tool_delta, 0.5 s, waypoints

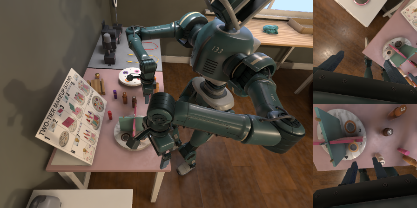R -3 656 632, -1 100 0, -18 0 98, 42. L 36 512 262, 0 100 0, -45 0 89, 110. Base. Camera 836, 6 74 67, 100 -8 0

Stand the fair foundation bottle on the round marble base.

R441559540500499490500 L500500500500500500500 B500500500
